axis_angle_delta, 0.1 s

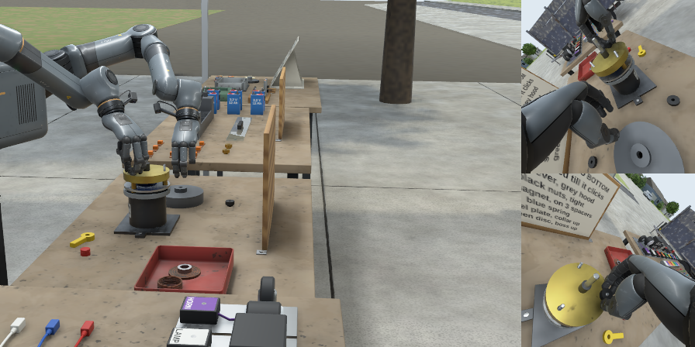R 546 -42 164, 0 0 -100, 93 -37 0, 16, tips 13 29 123, 25 61 124, 6 62 125, -13 42 57. L 554 163 109, 0 0 -100, -46 89 0, 33, tips 17 -22 123, 26 -72 124, 6 -71 125, -13 -40 67. Base. Camera 1489 -1343 591, -40 87 -27, 91 42 1

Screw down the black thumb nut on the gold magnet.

right position: -0.1 0.0 0.0; rotation: 0.12 0.81 -0.57 0.2; gripper: 1.7; thumb: 0.0 -0.1 0.0; index: 0.0 0.1 0.0; middle: 0.0 0.0 0.0; ring: 0.0 -0.1 0.1
left position: 0.0 0.0 0.0; thumb: 0.0 0.0 0.0; index: 0.0 -0.1 0.0; middle: 0.0 0.0 0.0; ring: 0.0 0.0 0.0
base: 0.0 0.0 0.0
